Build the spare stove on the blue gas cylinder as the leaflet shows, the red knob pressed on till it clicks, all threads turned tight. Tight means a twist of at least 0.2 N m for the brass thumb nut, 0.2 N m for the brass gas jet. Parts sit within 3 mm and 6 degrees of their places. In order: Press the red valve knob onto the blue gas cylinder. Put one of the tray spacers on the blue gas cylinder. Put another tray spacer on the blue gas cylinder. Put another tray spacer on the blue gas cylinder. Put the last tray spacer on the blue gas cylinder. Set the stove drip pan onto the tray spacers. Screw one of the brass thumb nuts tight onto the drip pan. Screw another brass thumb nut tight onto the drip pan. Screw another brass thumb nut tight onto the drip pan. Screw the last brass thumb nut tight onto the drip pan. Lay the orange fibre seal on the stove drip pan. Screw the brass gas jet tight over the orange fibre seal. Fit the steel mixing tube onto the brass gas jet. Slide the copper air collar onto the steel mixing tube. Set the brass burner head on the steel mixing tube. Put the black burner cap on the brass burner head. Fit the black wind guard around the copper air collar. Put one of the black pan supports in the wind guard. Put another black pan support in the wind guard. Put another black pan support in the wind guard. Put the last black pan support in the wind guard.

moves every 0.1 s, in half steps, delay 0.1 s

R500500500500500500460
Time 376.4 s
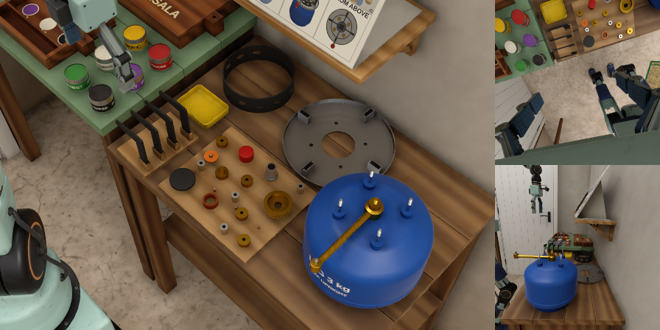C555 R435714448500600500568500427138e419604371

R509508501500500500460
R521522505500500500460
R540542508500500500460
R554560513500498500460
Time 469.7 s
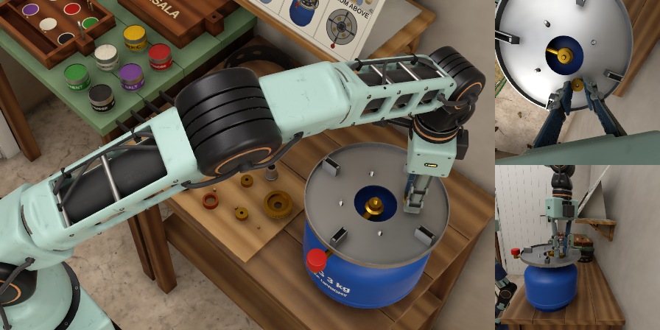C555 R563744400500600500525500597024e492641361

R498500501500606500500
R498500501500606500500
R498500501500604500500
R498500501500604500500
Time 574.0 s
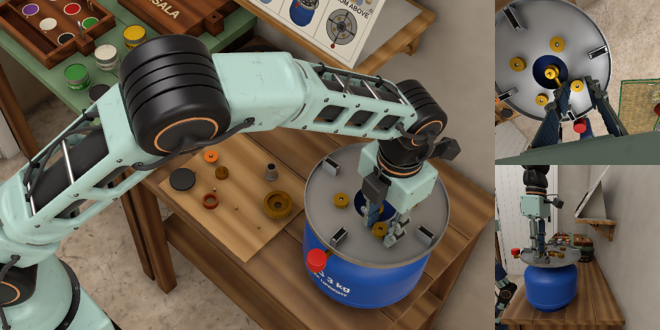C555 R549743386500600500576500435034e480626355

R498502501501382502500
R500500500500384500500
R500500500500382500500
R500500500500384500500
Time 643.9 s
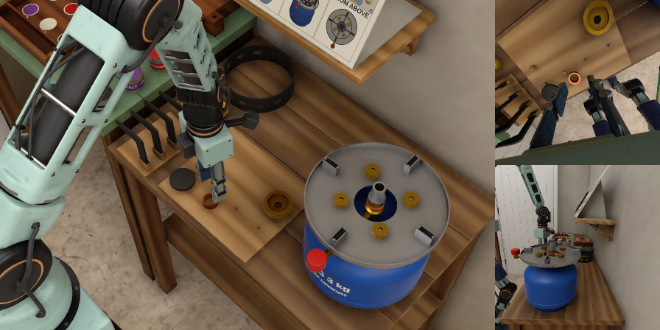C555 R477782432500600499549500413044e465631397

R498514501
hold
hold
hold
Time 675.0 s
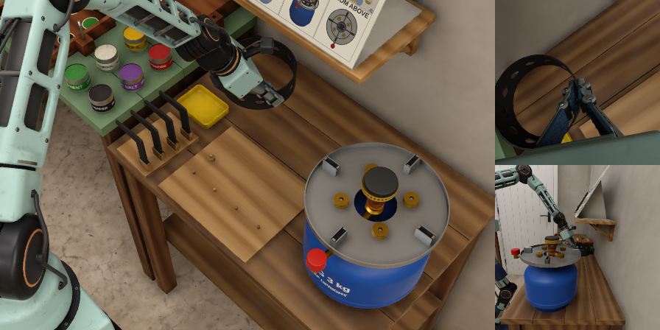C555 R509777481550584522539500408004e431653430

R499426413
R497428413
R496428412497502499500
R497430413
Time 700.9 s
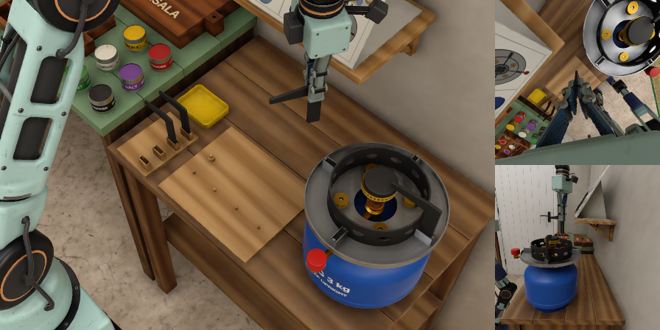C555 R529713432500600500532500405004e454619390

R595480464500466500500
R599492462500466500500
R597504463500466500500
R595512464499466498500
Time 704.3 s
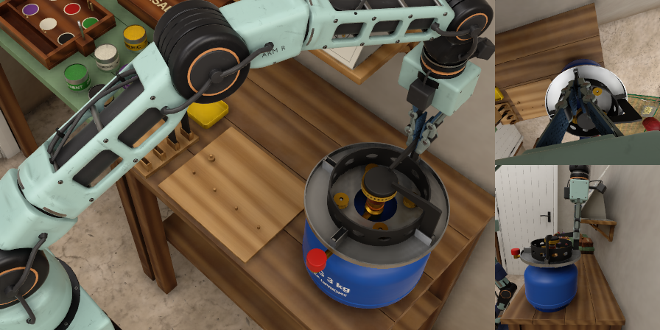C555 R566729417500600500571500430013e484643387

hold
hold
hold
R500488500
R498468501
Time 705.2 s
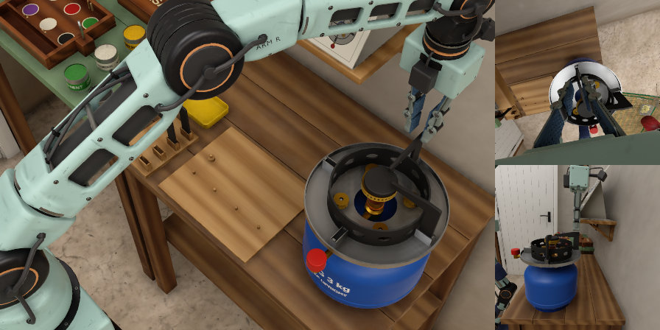C555 R563717418500600501573501432019e481638386

R414494522498472501500e432434507
R406506528498468501500e432438500
R403512531499466503500
R403518531498466501500
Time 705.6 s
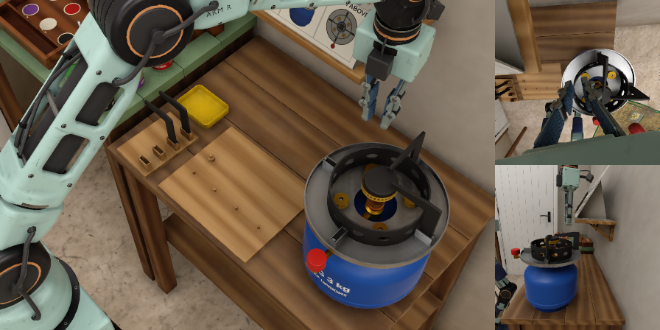C555 R546717422500600500585500448019e469627387

R403524537500464500500
R405530538499464503500
R408534539499466503500
R411540541498466501500
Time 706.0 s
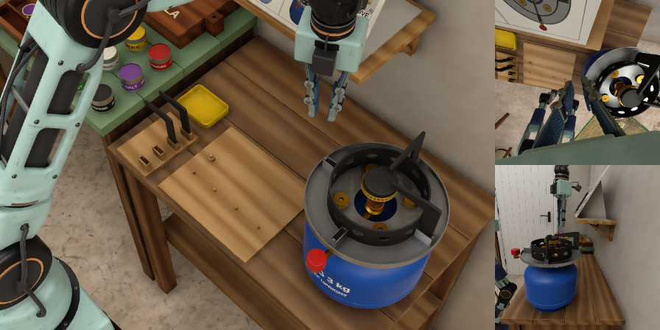C555 R525722430499600499596500473019e458619386

R414542544500466500500
R418546544499466503500
R419550546499464503500
R421550545500466500500
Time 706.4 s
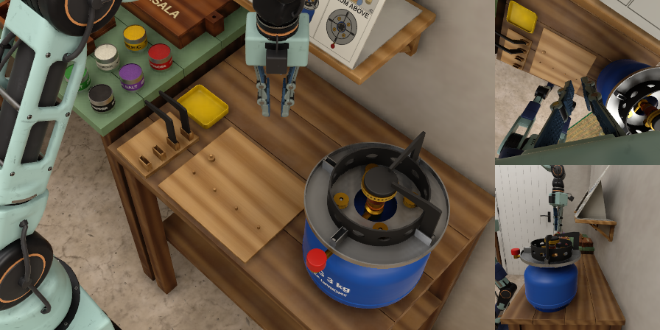C555 R506732440499600498600501498019e452617388

R419550546500466500500
R419548546500466500500
R419550546500466500500
R419550546500466500500
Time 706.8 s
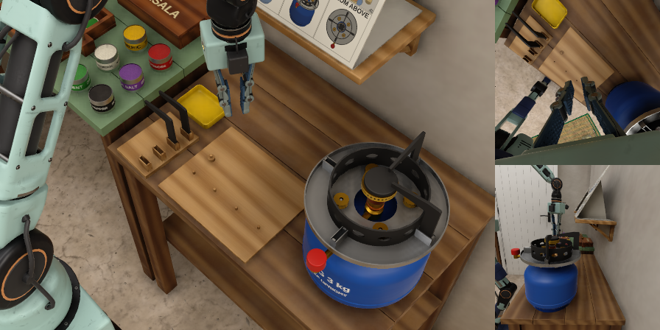C555 R489743450500600498597500524019e448618393

R421550545500466500500
R419550546500466500500
R420550543500466500500
R423548545500466500500e478526543
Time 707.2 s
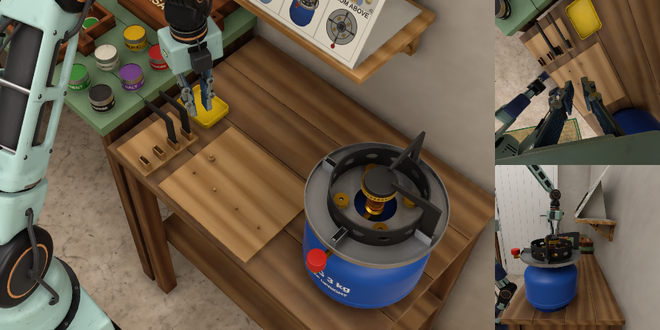C555 R471754460501600497587501549019e445623402

R430546542500468500500e477528541
R440544534500474500500e482528537
R459540522503482501500e491524527
R481532512
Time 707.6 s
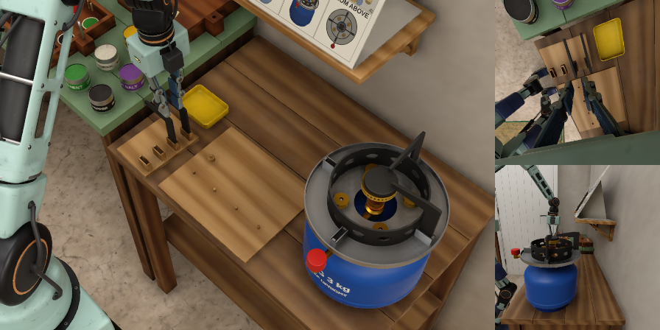C555 R456764468501600497575501567019e440629411

R494520502
hold
hold
hold
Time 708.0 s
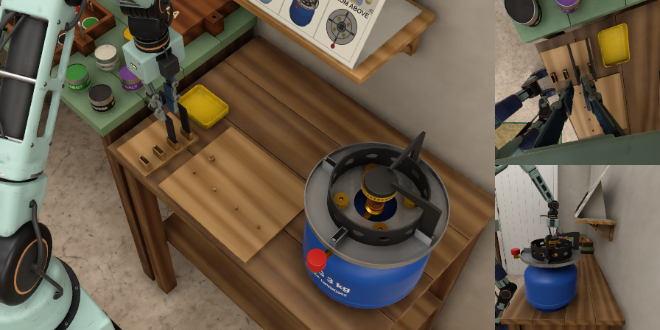C555 R455768469501600498573501568019e440632413

R501514502
R501530504499500498500
R501540504
R499540503
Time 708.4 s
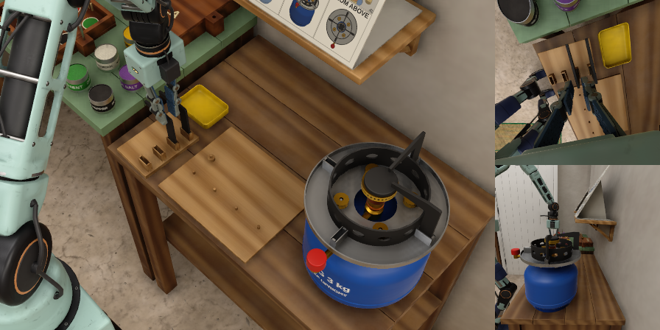C555 R455772469502600498573500568019e440634415

R499532498
R500524500
hold
R500502500
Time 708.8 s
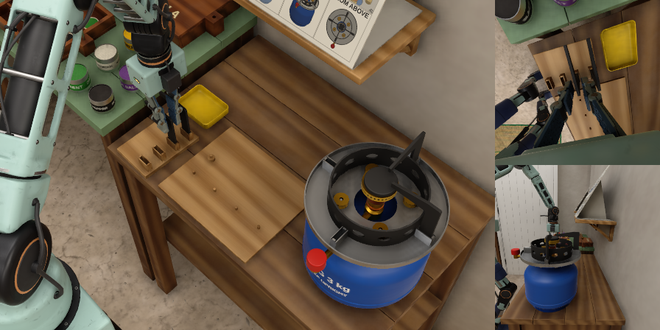C555 R455779469502600497574500568019e441638418

R500500500500500500481
R500500500
hold
hold
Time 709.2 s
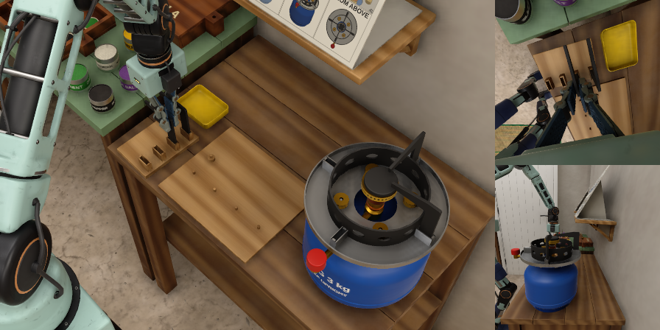C555 R455779469502600497574500568005e441638419

hold
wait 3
R500492500
R500482500
R500472500
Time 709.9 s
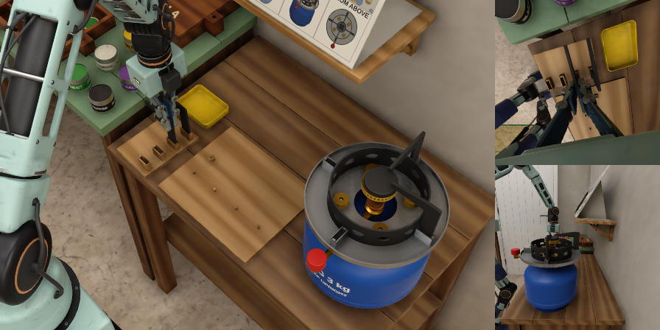C555 R455778469502600498574500568004e441638418

R500466500
R503460497
R509454490500502500500
R526448468501516502500
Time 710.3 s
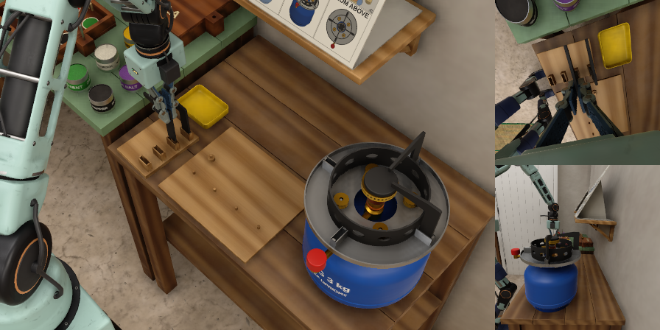C555 R455771469502600498573500568004e440633415

R545444451501528502500
R556444438501534502500
R559446435498534501500
R559446435498536501500
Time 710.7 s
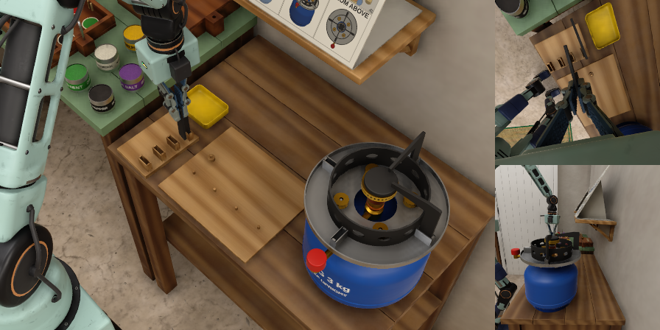C555 R464759459501600499584500554004e442624404

R559448435498536501500
R559448435498536501500
R559448435500534500500
R560446432500534500500
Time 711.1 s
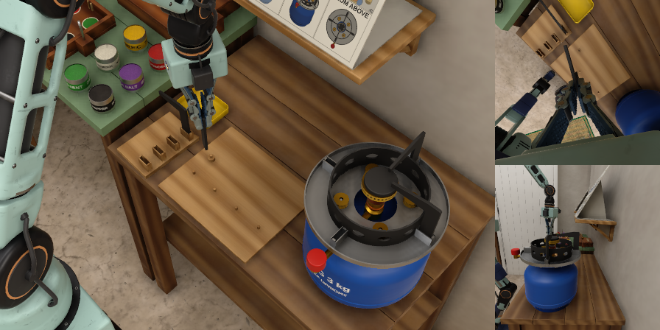C555 R478746443500600498597501526004e443614389

R562446431500536500500
R560448434498536501500
R562446433498536501500
R560448434499536498500
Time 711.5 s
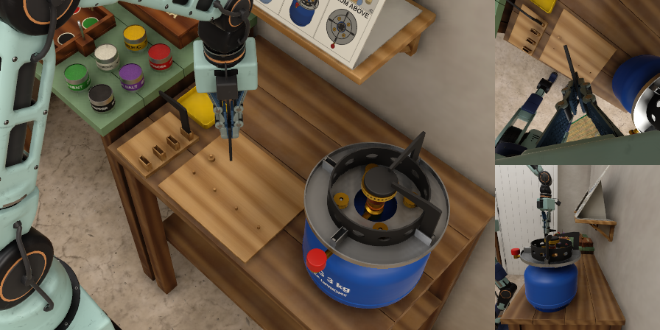C555 R491734429499600498600501499004e443610379

R560450432499536498500
R562454431500534500500
R565456430500534500500
R565462430500536500500
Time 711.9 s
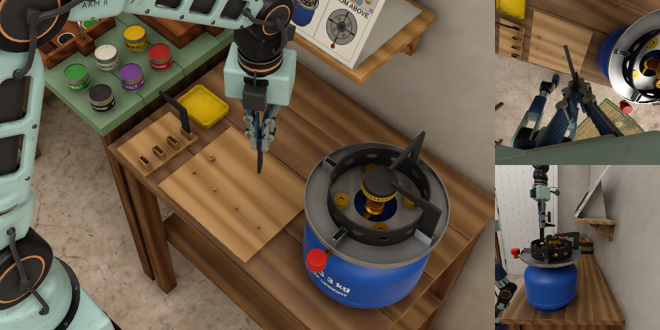C555 R503725416499600499597501476004e442608373

R565468428500536500500
R566474426499534498500
R568478425499536498500
R566484427500534500500e527510503
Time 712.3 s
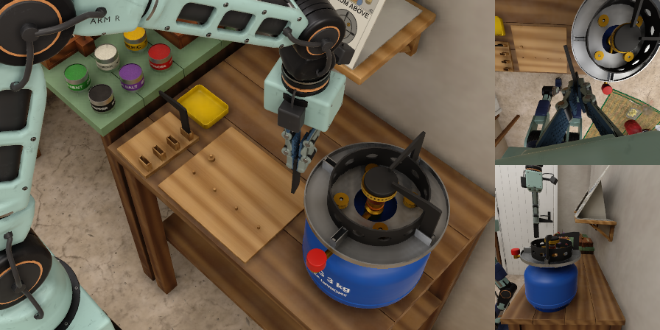C555 R518718400499600500587501451004e445608369

R560492434500530500500
R548506447499524498500
R533518462497516499500
R516524481499508498500
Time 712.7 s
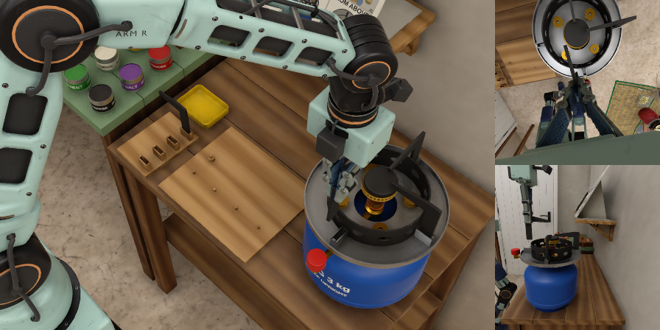C555 R530716385499600500574501432004e452610370

R506522493
R500514500
hold
hold
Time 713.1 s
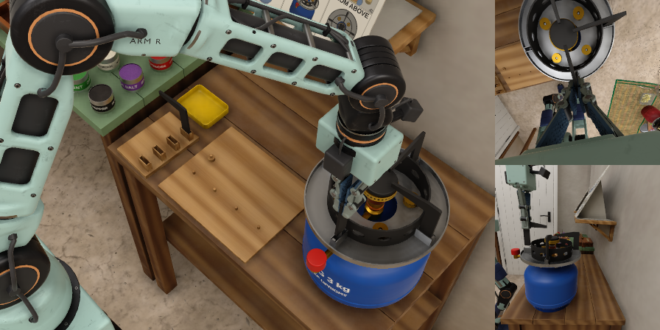C555 R533721383499600500571500430004e455611370

hold
hold
R499504498
R499508498
R500510500
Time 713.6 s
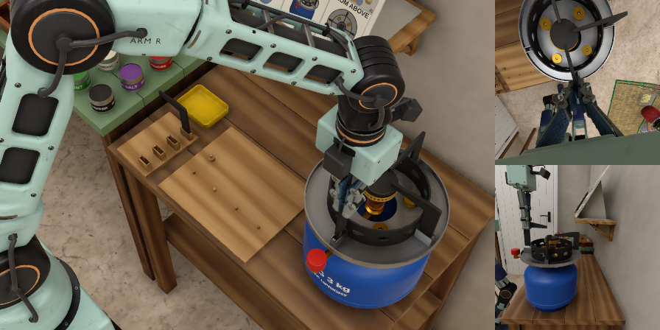C555 R533721383499600500571500430004e455611370

R500510500
R500508500
R500508500
R498510501
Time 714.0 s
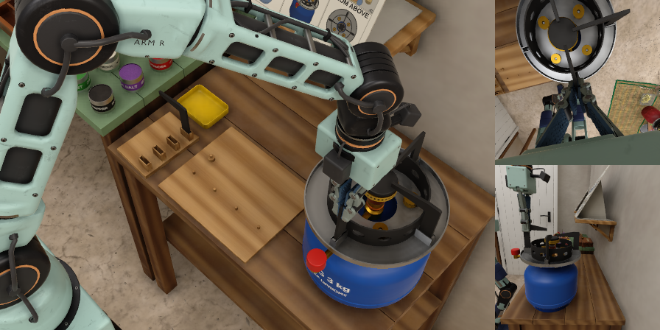C555 R533723383499600500571500430004e455612371

R498510501
R500508500
R500508500
R500510500
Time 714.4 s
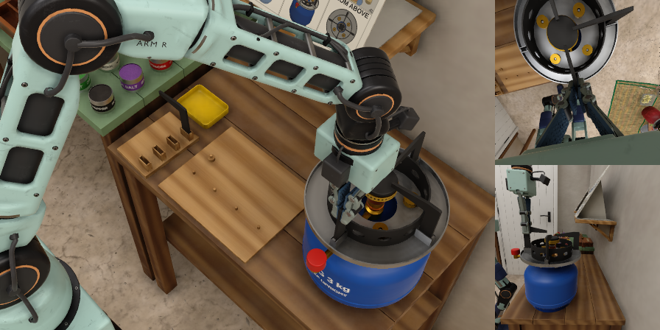C555 R532726383499600500571500430004e456612371

R501510502
R501508502
R500508500
hold
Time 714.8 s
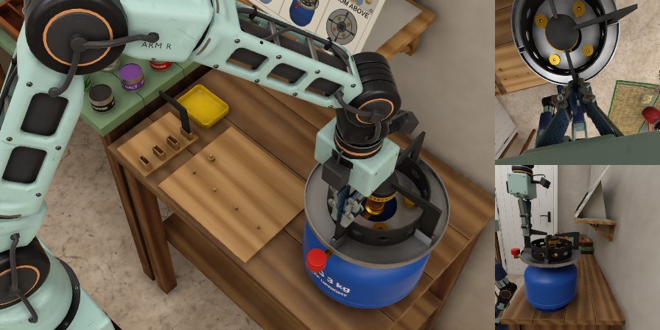C555 R533728383499600500571500430004e457613372

hold
R500502500500500500513
hold
hold
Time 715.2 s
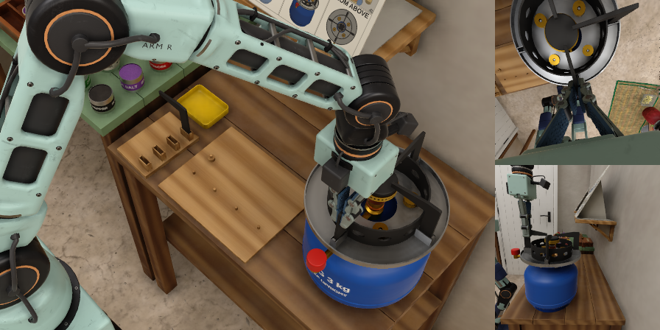C555 R533728383499600500571500430008e457613372

hold
R500496500
R500476500
R501456502
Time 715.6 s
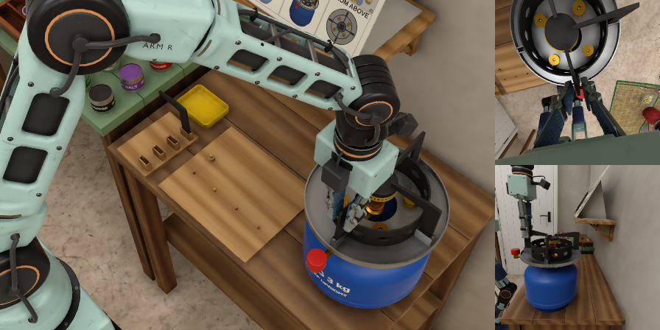C555 R532728383499600500571500430019e457613372

R496446506
R490452512498496501500
R474478533498486501500
R459512554500476500500
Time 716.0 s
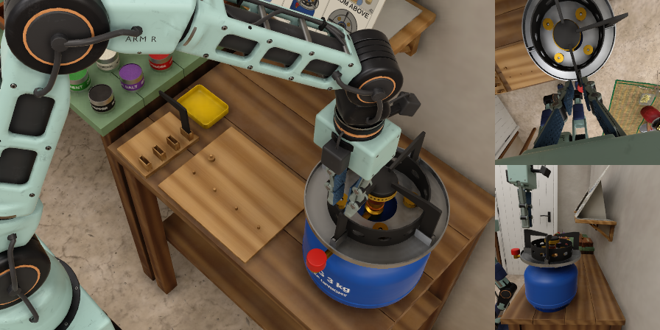C555 R532718384500600499572500431019e453610370

R447532569500468500500
R441540576498464501500
R438542579499462503500
R438542579501462502500
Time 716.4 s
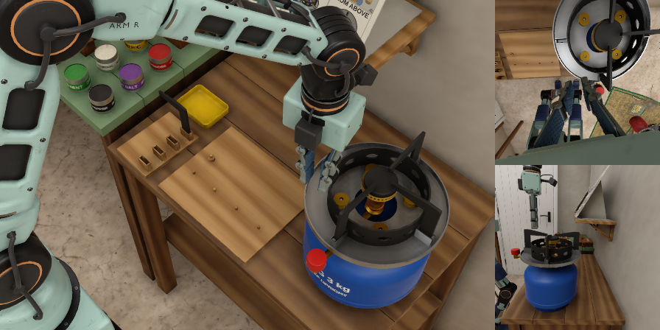C555 R521723399500600499586500449019e449609372

R439542581500462500500
R439540581500462500500
R438542579501462502500
R440542579501462502500
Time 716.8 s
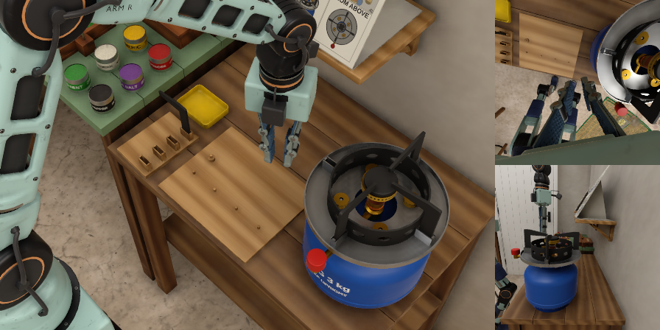C555 R507732416499600498597500476019e447611378

R440542579500462500500
R439542581502462499500
R437542582502462499500
R438540579500462500500
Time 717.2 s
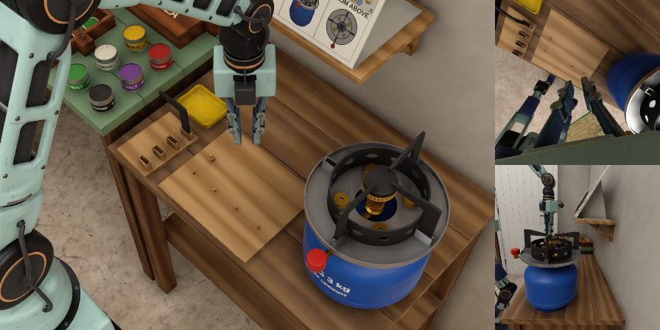C555 R494742434500600498600500504019e447614387

R440540579500462500500
R440542579503464501500e492530552
R439542581503462501500
R439542581500462500500
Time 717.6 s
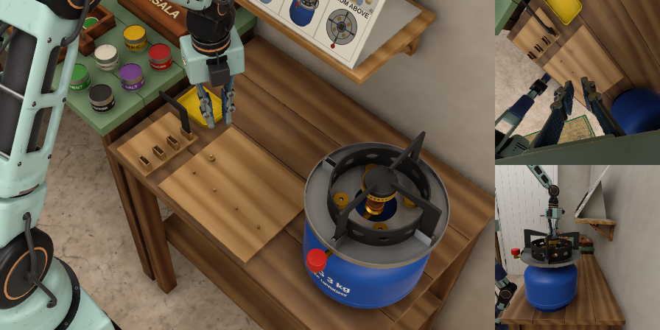C555 R481751451500600497595501532019e446620398

R440540579500462500500
R439542577502464499500
R450540564502470499500
R461536549502476499500
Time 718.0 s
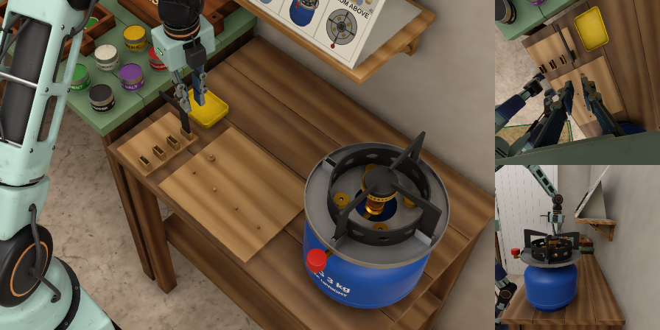C555 R467760468501600497581501558019e444630410

R477532530502486499500
R490526512
R499514503
hold
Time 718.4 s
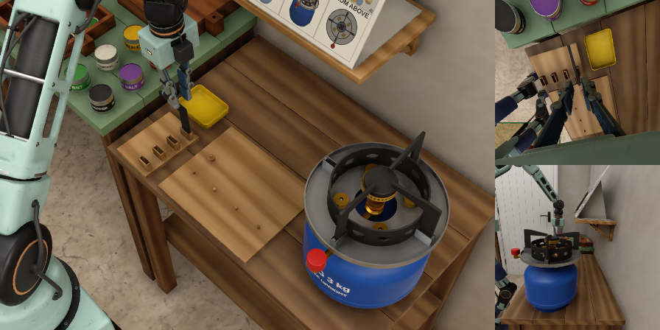C555 R461767476502600497574501567019e443636416

hold
R502514499500498500500
R502530499
R502542499500498500500
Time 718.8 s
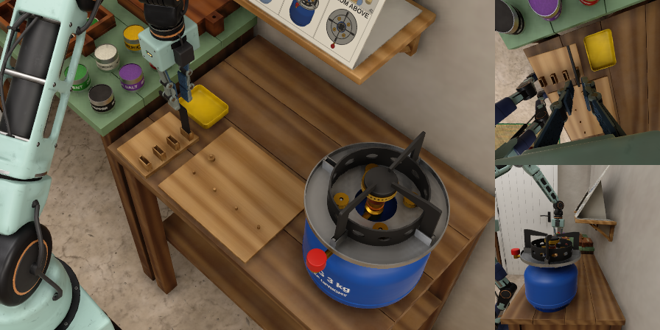C555 R462769476502600498574500568019e443637417

R501542502
R500532500
R500522500
R500510500
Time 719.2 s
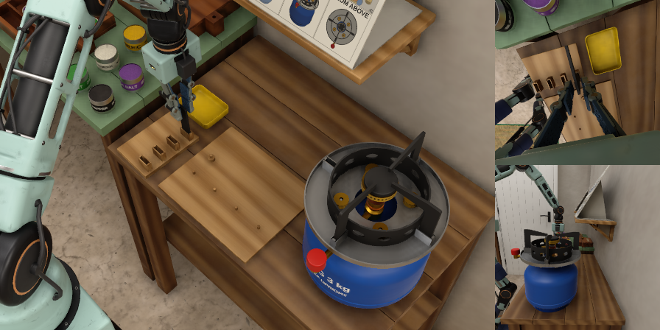C555 R462778476502600498573501568019e445643420

hold
hold
R500500500500500500481
hold
hold
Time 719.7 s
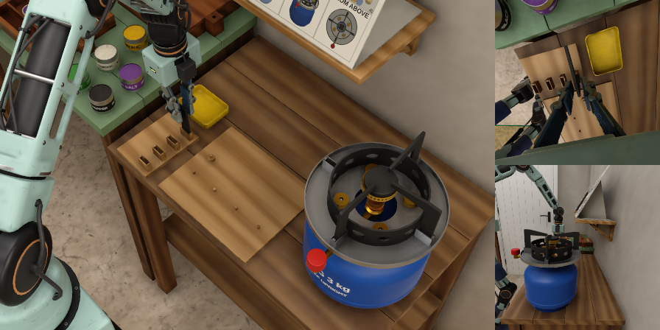C555 R462779476502600498573500568019e444643421

hold
hold
hold
hold
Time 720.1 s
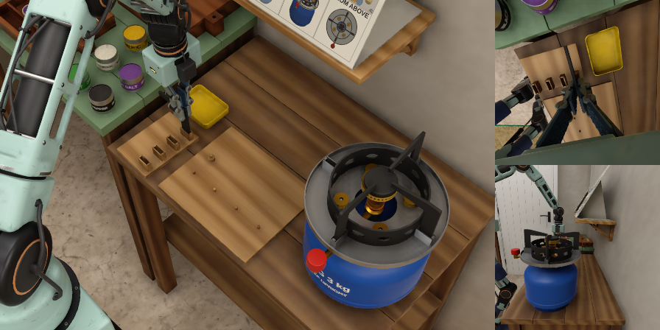C555 R462779476502600498573500568004e445643421

hold
R500492500
R500482500
R500472500
R500466500
R503458497500502500500
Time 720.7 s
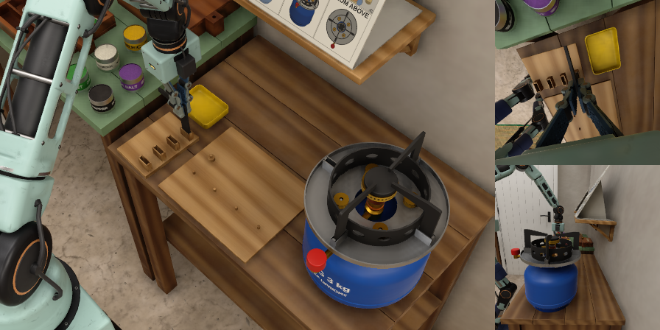C555 R462776476502600498573500568004e444641419

R511452489500510500500
R534448472500540500500
R556446455501570502500
R565448445501584502500
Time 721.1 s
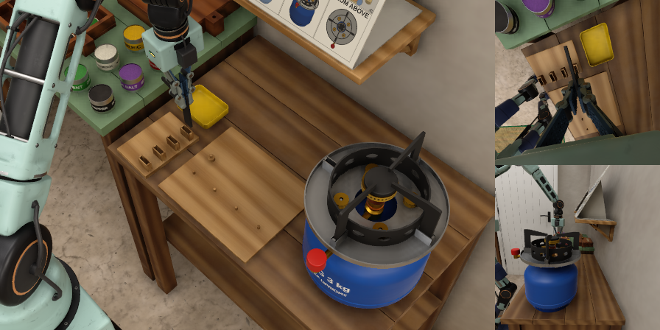C555 R465765473502600498582500557004e444634414

R568448444500588500500
R567450445498588501500
R566450443498586501500e496474472
R568450442500586500500e494476472
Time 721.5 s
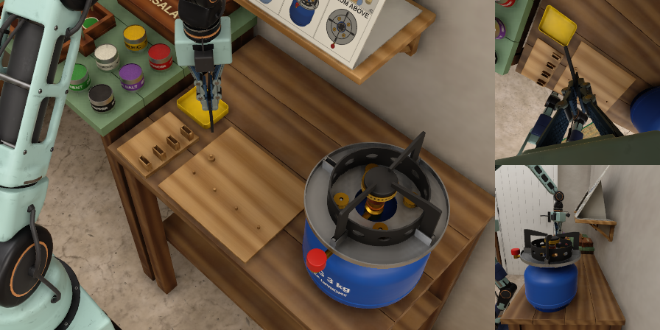C555 R480754461500600498600500495004e445626406

R567450445500586500500
R568450444500586500500
R570450443499586498500
R568450444499588498500
